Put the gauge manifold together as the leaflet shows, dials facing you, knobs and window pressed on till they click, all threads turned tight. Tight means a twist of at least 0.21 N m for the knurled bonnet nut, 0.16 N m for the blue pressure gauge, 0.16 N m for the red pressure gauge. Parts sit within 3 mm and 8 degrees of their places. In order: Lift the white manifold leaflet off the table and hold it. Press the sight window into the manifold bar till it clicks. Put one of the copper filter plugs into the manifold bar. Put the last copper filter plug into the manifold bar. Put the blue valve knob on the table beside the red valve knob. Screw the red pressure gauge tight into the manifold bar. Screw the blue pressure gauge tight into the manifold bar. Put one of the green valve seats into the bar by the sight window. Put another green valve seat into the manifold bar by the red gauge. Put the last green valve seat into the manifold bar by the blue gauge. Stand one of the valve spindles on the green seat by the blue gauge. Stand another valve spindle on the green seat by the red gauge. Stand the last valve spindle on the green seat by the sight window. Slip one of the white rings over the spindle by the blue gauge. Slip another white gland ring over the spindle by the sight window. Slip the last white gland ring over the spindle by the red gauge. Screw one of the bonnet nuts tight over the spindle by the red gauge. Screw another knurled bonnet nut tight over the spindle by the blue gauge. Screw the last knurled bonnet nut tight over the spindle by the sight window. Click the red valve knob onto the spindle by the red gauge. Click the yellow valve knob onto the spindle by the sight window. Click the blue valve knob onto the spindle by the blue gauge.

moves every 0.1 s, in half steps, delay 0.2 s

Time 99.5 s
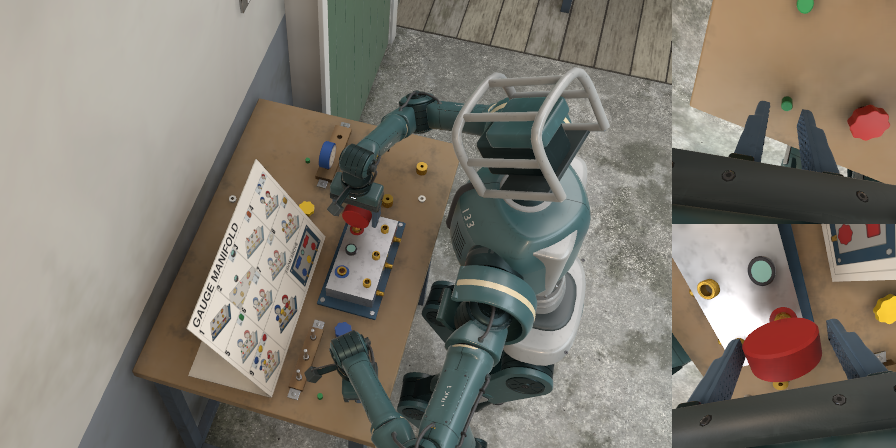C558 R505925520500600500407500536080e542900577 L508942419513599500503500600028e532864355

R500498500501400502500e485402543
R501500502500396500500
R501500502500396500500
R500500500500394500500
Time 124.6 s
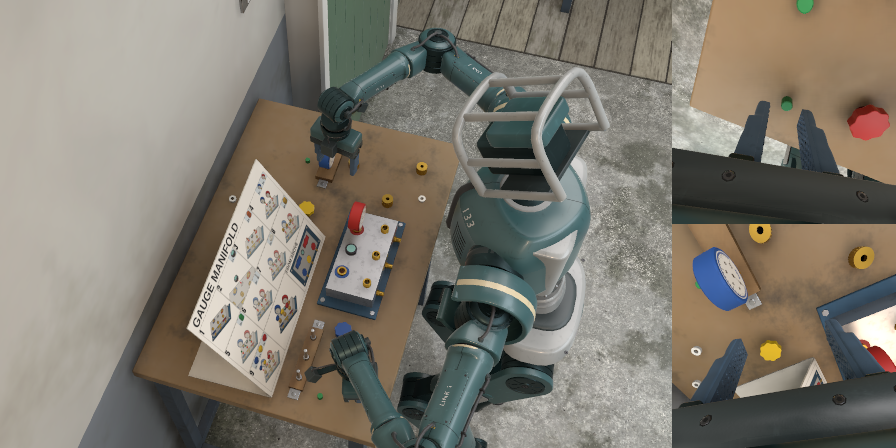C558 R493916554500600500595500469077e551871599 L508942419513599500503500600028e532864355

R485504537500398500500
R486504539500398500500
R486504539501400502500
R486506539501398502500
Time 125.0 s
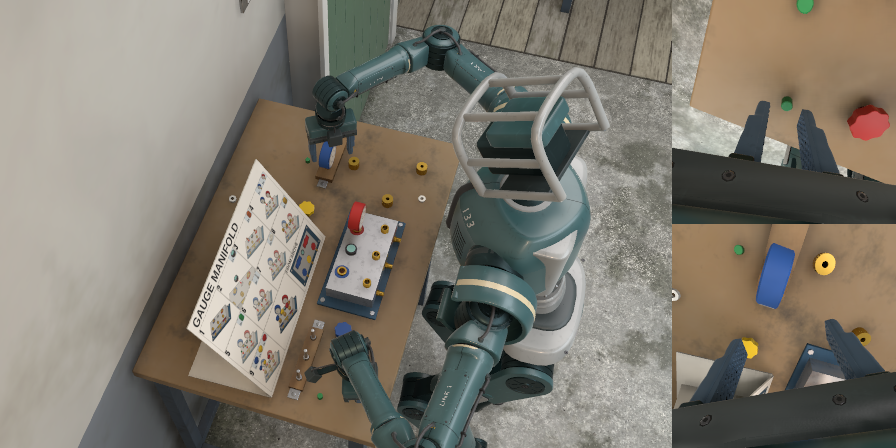C558 R489917563500600500586500551077e553870600 L508942419513599500503500600028e532864355

R487508536500400500500
R491512529500418500500
R494518519500442500500
R497514510500468500500
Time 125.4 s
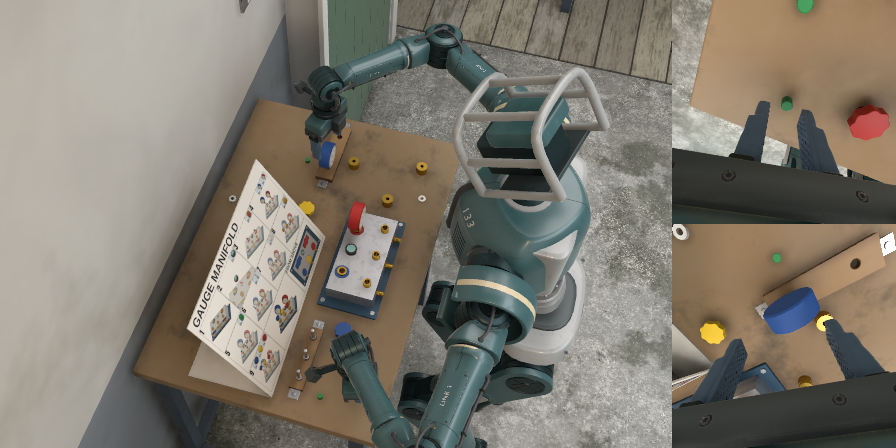C558 R487919569500600499542501591077e555870601 L508942419513599500503500600028e532864355

R497506503
hold
hold
hold
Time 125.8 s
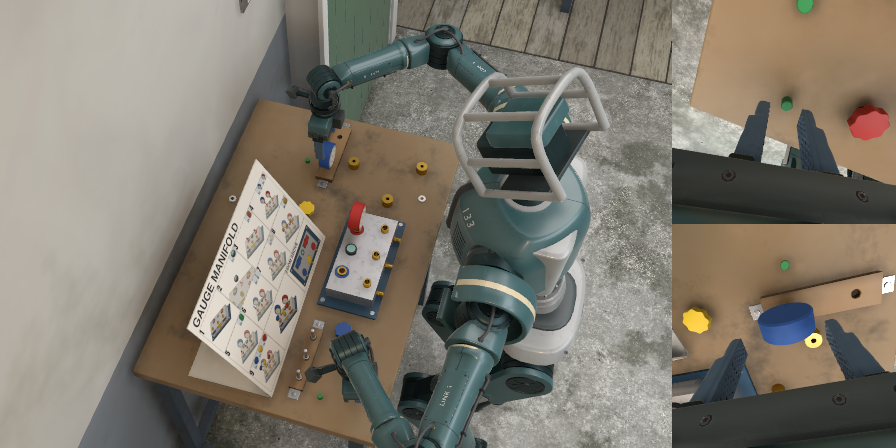C558 R487921571500600499529501596077e555871601 L508942419513599500503500600028e532864355

hold
R502500499
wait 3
R504530501e505506502
R507558502e507518502
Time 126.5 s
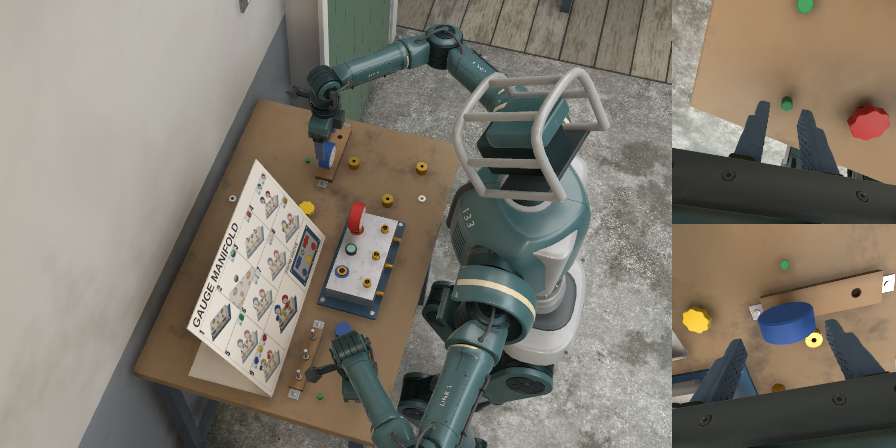C558 R487921571500600499529501596077e555871601 L508942419513599500503500600028e532864355

R505564502e506524500
R501550502501500502500e502514499
R500532500e499512498
R500516500e499510498
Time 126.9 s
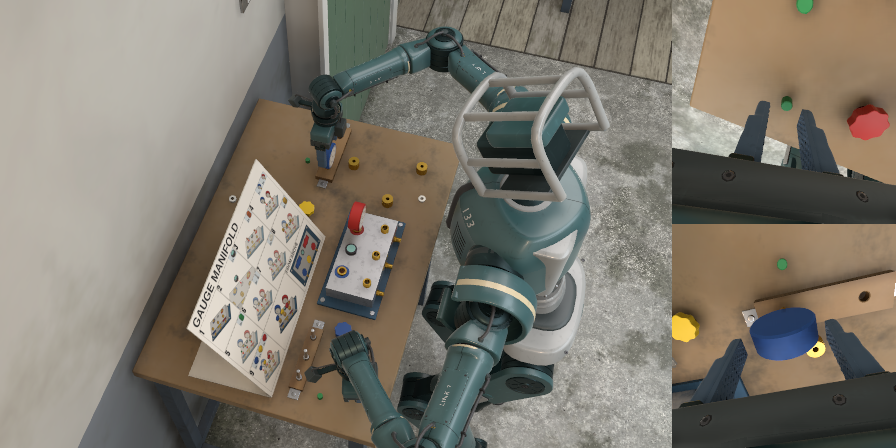C558 R488933571500600500529500596077e556874602 L508942420513599500503500600028e531864355

Re500500500
hold
hold
R500500500500500500460
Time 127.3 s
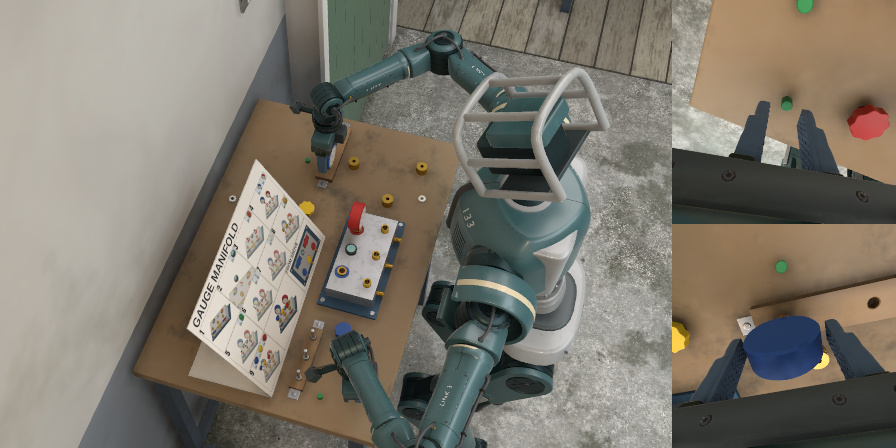C558 R488935571500600500529500596077e556875602 L508942420513599500503500600028e532864355

R500500500500500500460
R500500500500500500460
R500500500500500500490
R500500500500500500490
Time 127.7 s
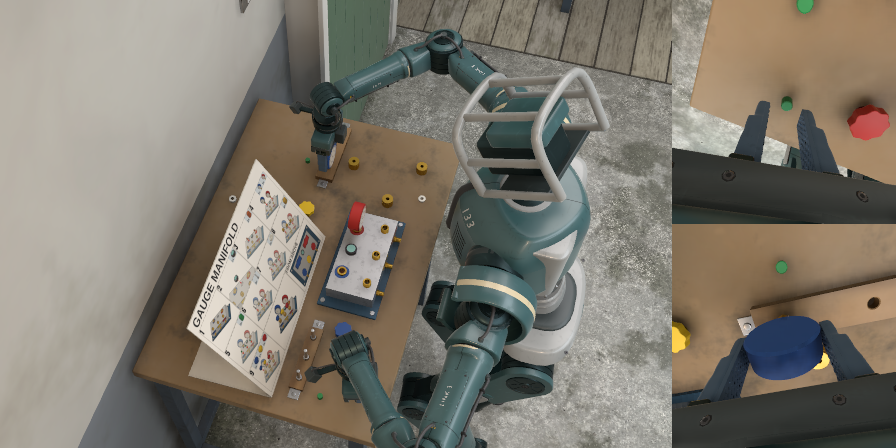C558 R488935571499600500529500596066e556875602 L508942419513599500503500600028e532864355

R500500500500500500490
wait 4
R500476500
R499448498
R500418489
R504404475
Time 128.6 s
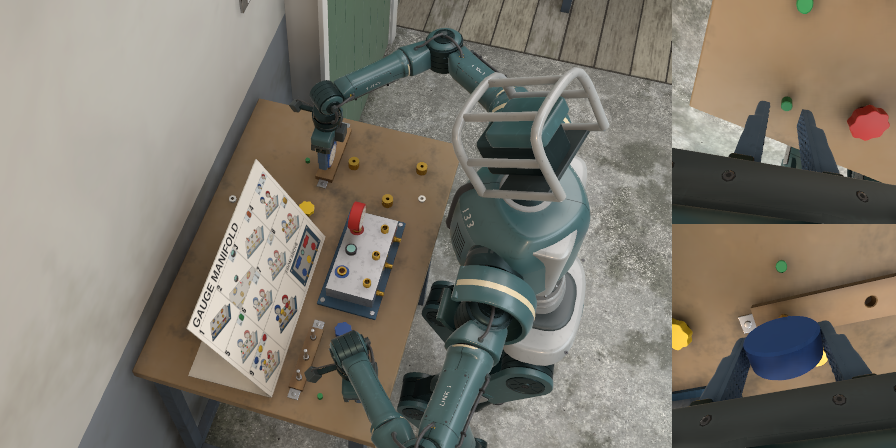C558 R488930571499600500529500596065e556873602 L508942420513599500503500600028e532864355

R506410449
R507428423
R509456406
R511476397
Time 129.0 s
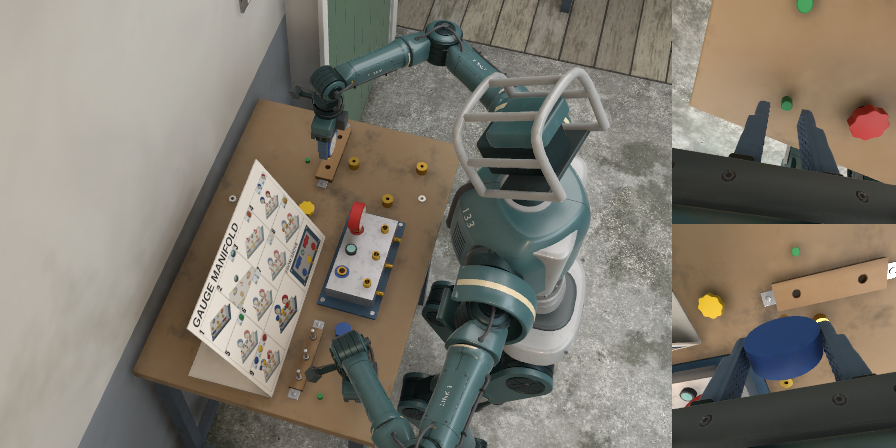C558 R489912561499600500529500596065e552866600 L508942420513599500503500600028e532864355

R513490392
R512496390
R513498392
R513498392
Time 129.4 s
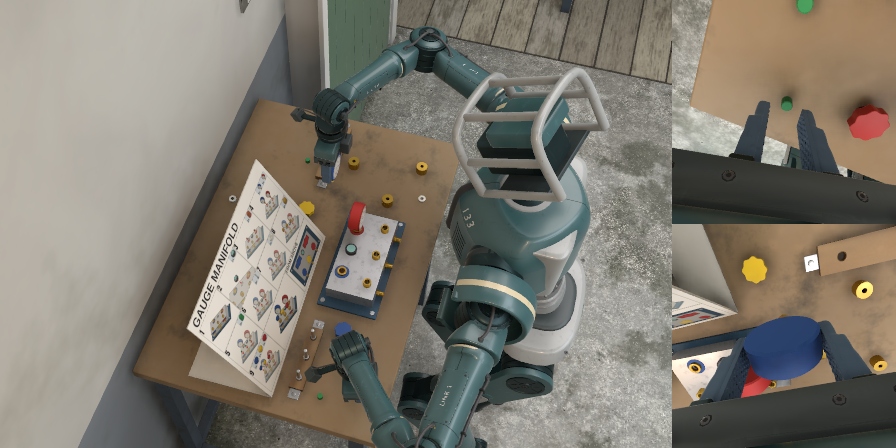C558 R491908538499600500529500596065e542865592 L508942419513599500503500600028e532864355

R513498392
R512498390499498498500
R511502392
R512510394
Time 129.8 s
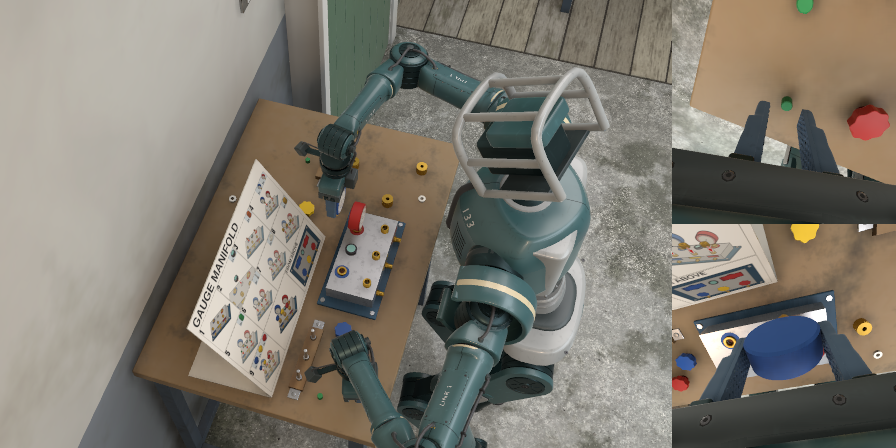C558 R494908514500600500529500596065e531865578 L508942420513599500503500600028e532864355

R510528401
R508546415
R505556447
R504552482
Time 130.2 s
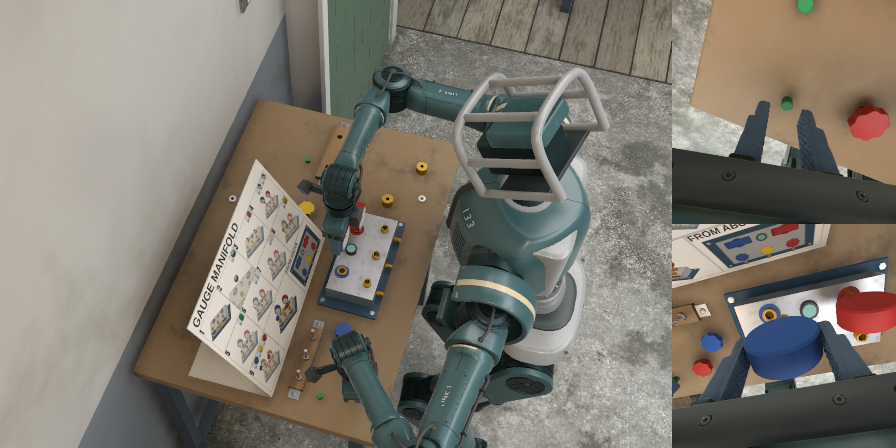C558 R496914493500600500529500596065e523868562 L508942419513599500503500600028e532864355

R502530499
R501510502
hold
hold
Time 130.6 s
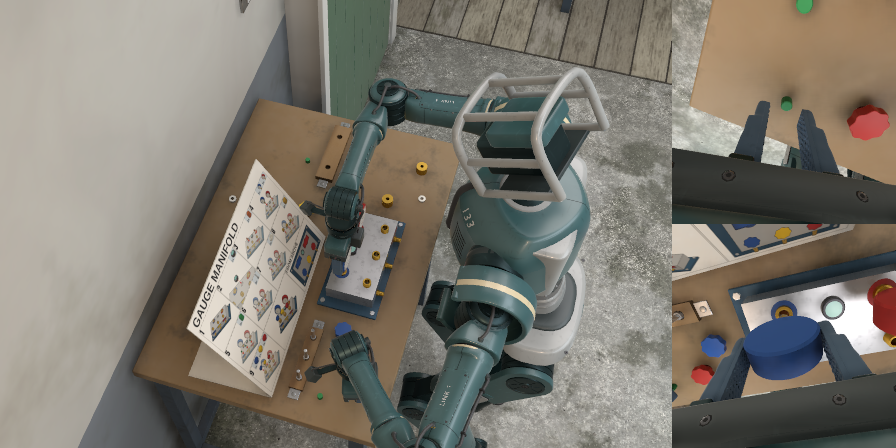C558 R496921491500600500528500596065e523871561 L508942420513599500503500600028e532864355

hold
hold
hold
R498500501
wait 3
R500504500
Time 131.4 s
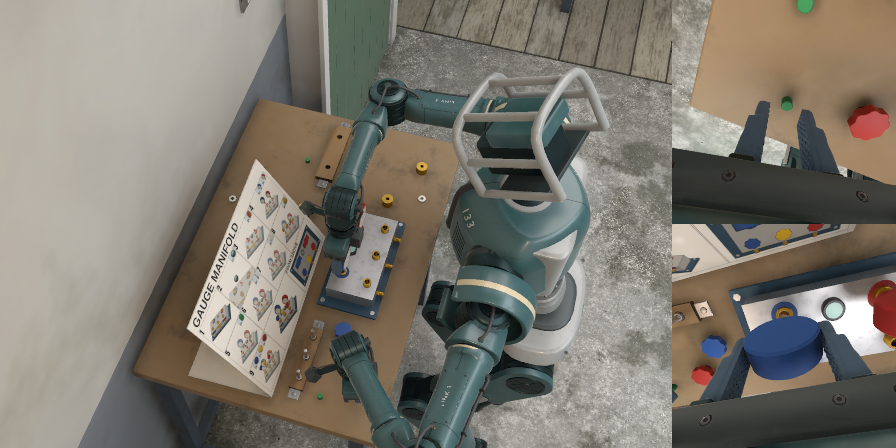C558 R496921491500600500528500596065e523871561 L508942419513599500503500600028e532864355

R501508502
R501510502
R500512500
R500512500
R500508500
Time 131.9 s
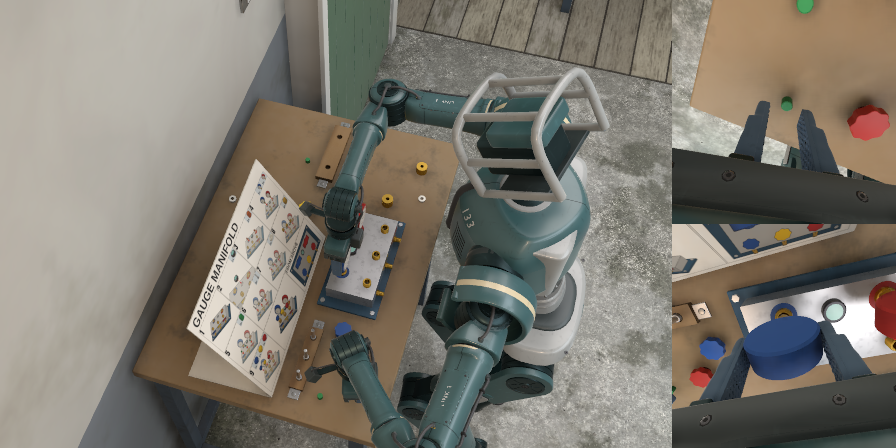C558 R496923491500600500528500596065e523872561 L508942419513599500503500600028e532864355

R500504500
hold
hold
Re499484503
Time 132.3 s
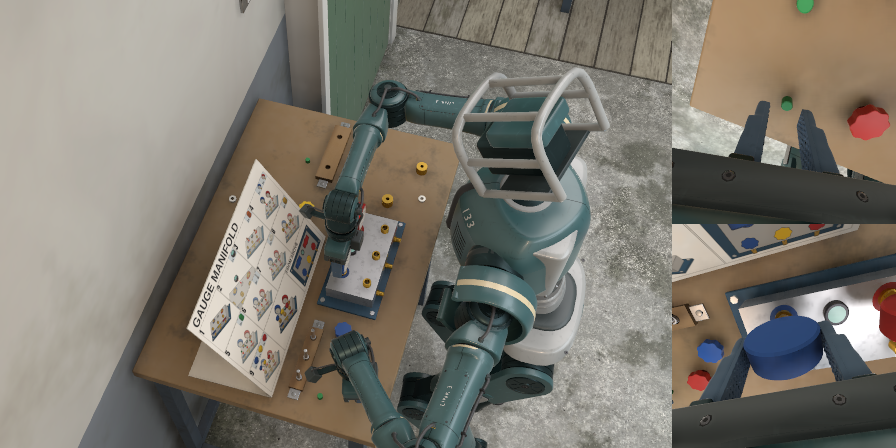C558 R496925491500600500528500596065e523873561 L508942419513599500503500600028e532864355

R500502500e497458503
Re496442499
Re497434497 Le500500500
Re499432492
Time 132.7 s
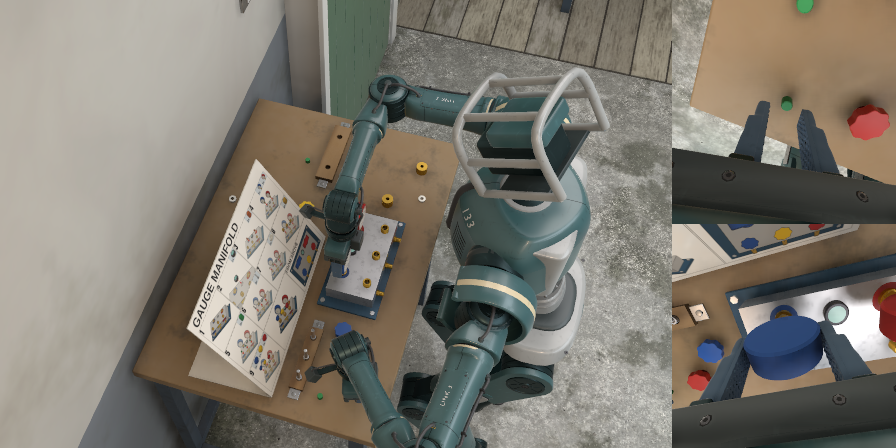C558 R496924491500600500528500596065e522865561 L508942420513599500503500600028e532864355

R503502501500506500500e500438489
R503502501500540500500e501458491
R501504502502580499500
R501504502502604499500
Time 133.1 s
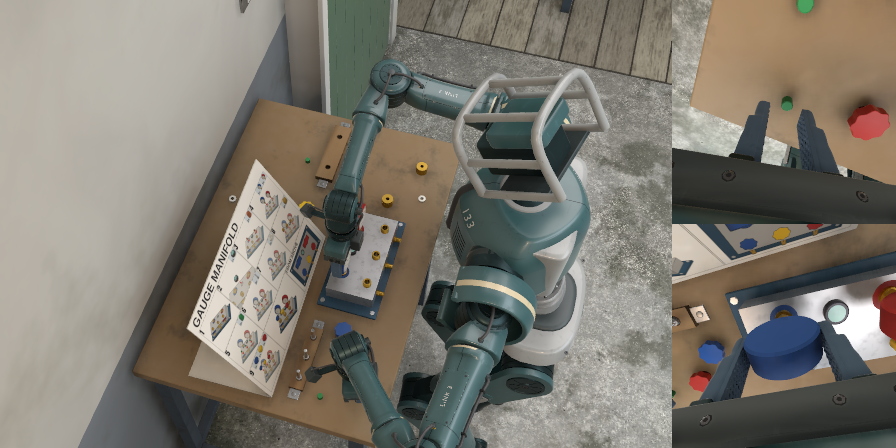C558 R496924491500600500539500592065e522853559 L508942419513599500503500600028e532864355

R501504502502610499500
R503504501502610499500
R503504501501608497500
R503504501501608497500e500488494
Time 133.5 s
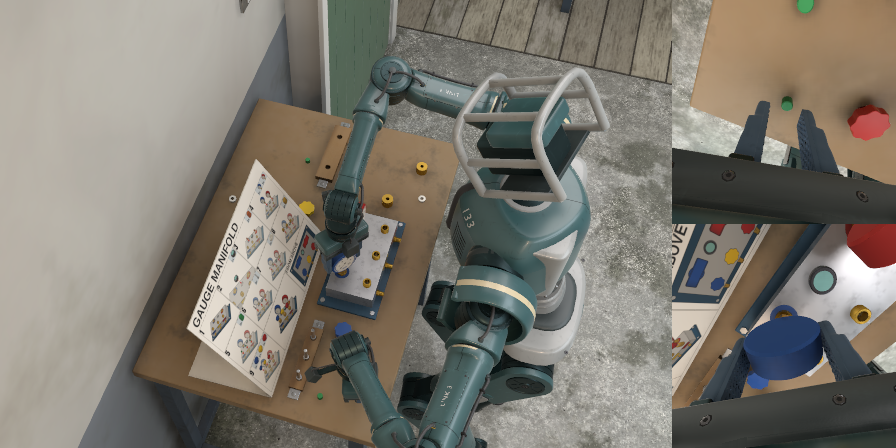C558 R496924491499600500593501538065e522851558 L508942419513599500503500600028e532864355

R503504501501608497500
R503504501501610497500
R503504501501610497500
R503504501501608497500
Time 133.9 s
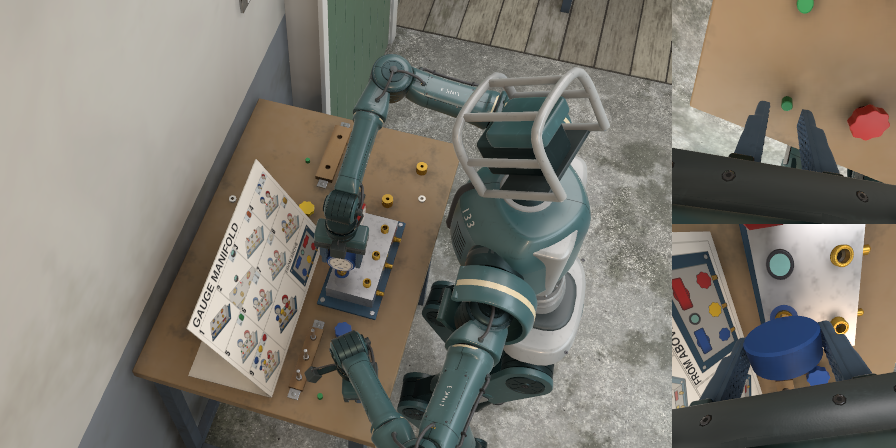C558 R496924491499600500592501460065e523848557 L508942419513599500503500600028e532864355

R503504501499608498500
R503504501499608498500e502484495
R503504501499608498500
R503504501499610498500
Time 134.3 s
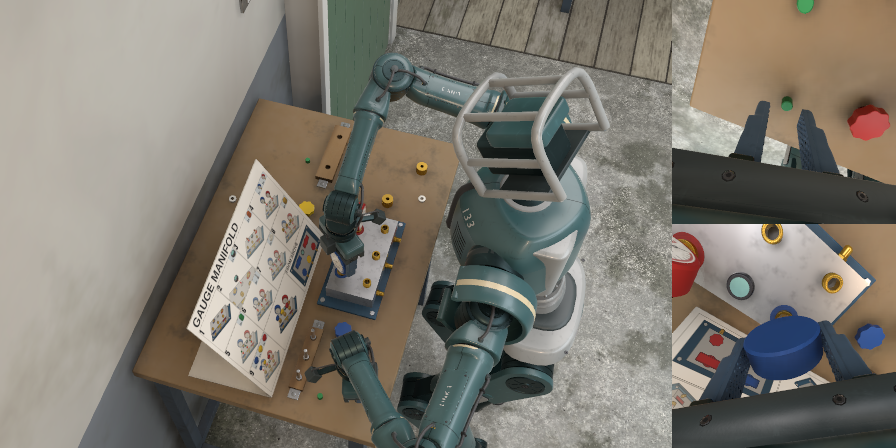C558 R496924491499600501536501407065e523845556 L508942419513599500503500600028e532864355

R503504501499608498500
R503504501499608498500
R503504501499608498500
R503504501497610499500
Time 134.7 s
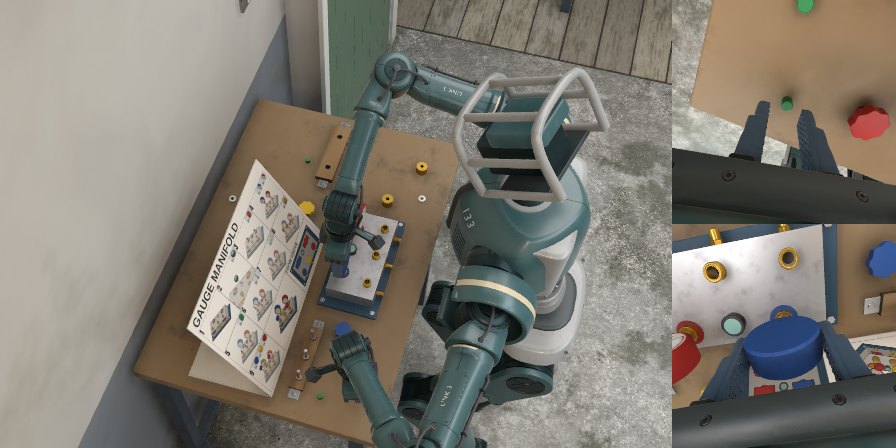C558 R496924491499600501458500409065e523842554 L508942419513599500503500600028e532864355

R503504501497610499500
R503504501499608498500e505478490
R503504501500606500500
R503504501500592500500
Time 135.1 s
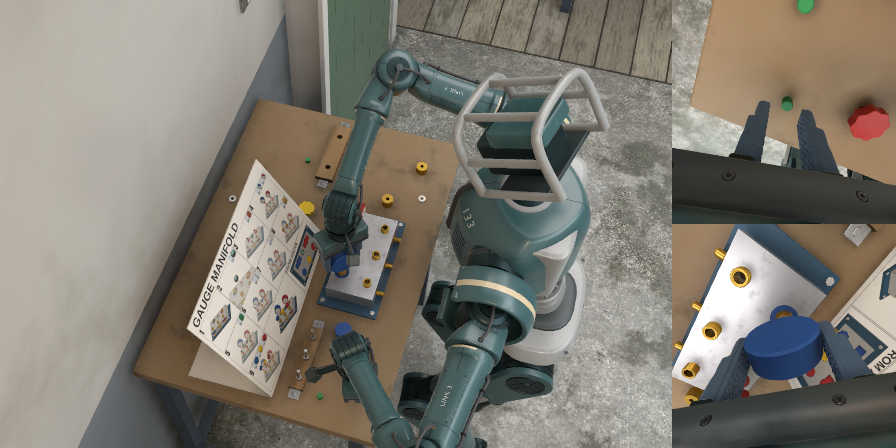C558 R496924491500600500406500467065e524838552 L508942419513599500503500600028e532864355

R503504501500576500500
R504506501499566498500e515448457
R503506503500550500500e523428433
R503506503502526499500
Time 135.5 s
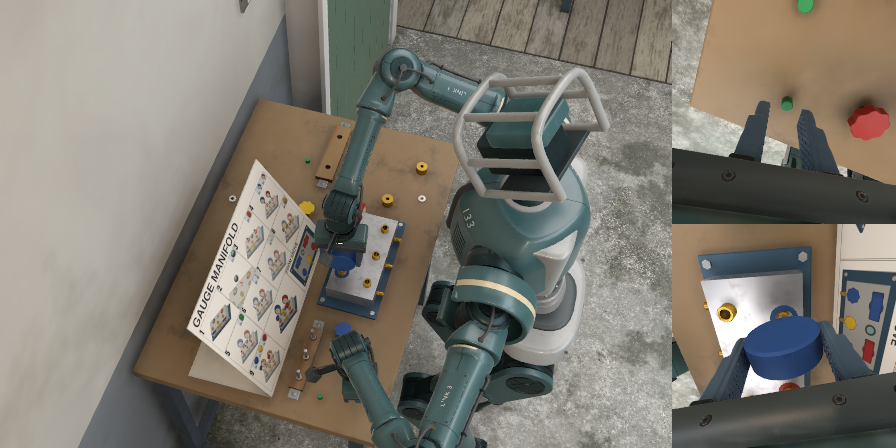C558 R496924491500600499403500525065e526831547 L508942420513599500503500600028e532864355

hold
hold
hold
R501506504502498499515
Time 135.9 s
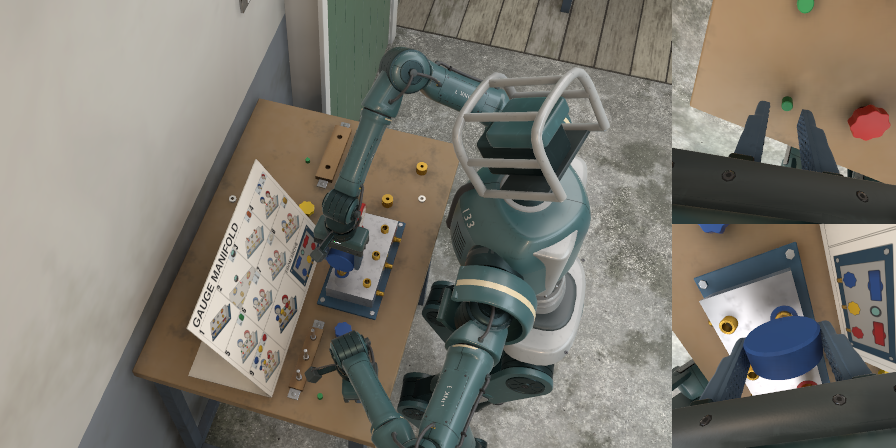C558 R496924491500600499407500536065e528825542 L508942419513599500503500600028e532864355

hold
hold
hold
hold
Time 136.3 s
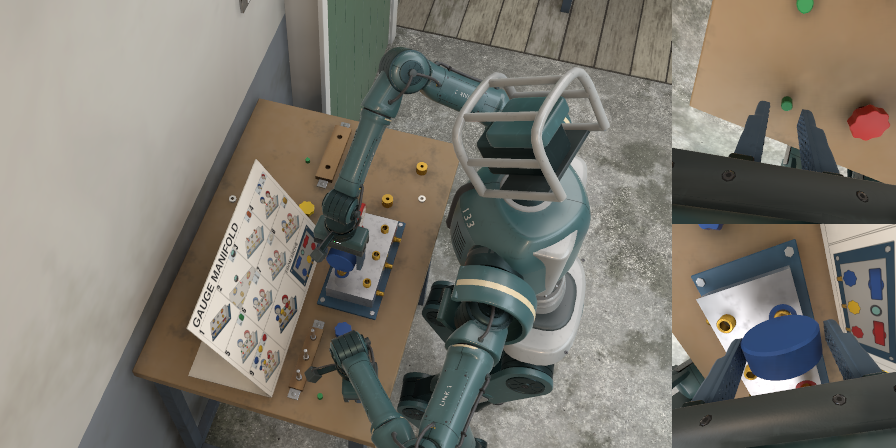C558 R496925491500600500407500536080e528826542 L508942420513599500503500600028e532864355

hold
R502500499500478500500
R501500497500436500500
R500500500500404500500
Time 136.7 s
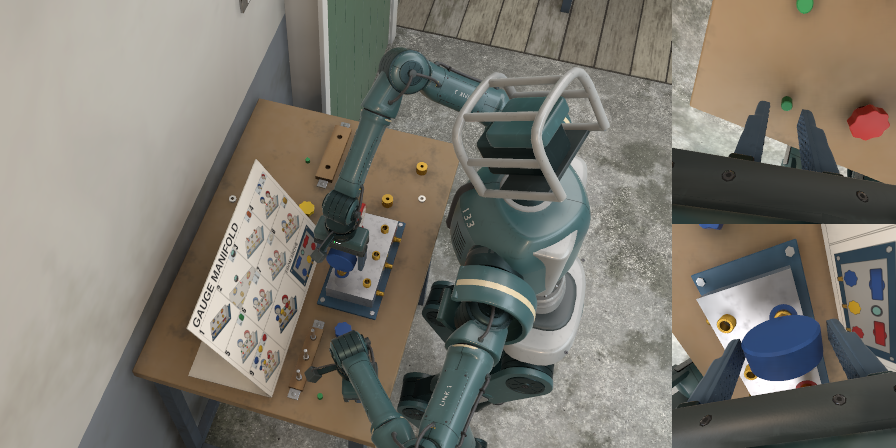C558 R496925491500600500405500530080e528826543 L508942419513599500503500600028e532864355

R498500501498394501500
R500500500498394501500
R500500500500394500500
R499500498500394500500
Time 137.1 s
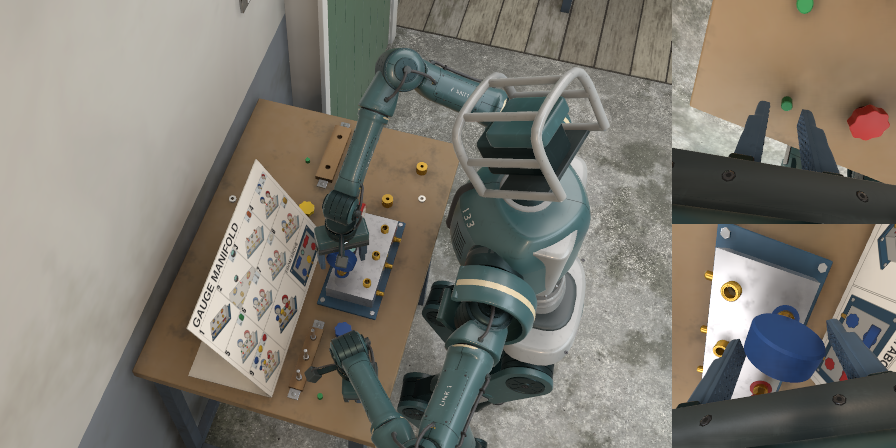C558 R496925491500600500409500458080e526831548 L508942420513599500503500600028e532864355

R499500498500394500500
R500500500500394500500e496518512
R500500500498394501500
R500500500498396501500
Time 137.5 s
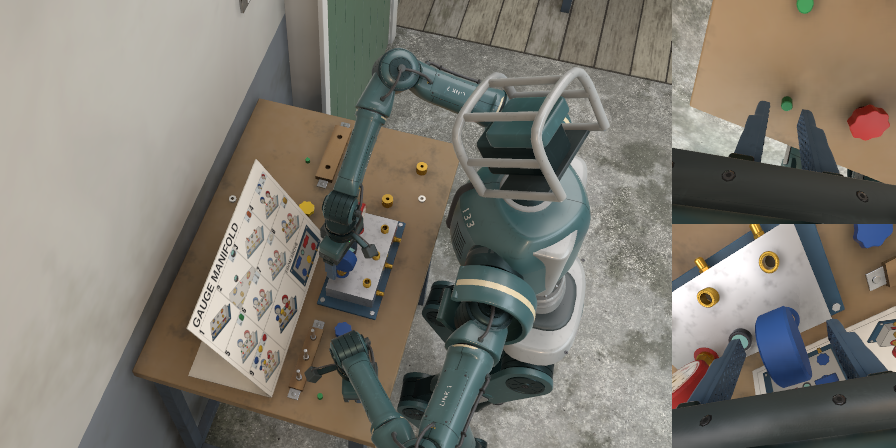C558 R496925491500600500466501406080e524837551 L508942419513599500503500600028e532864355

R500500500500394500500
R500500500500394500500
R500500500500394500500
R500500500500396500500
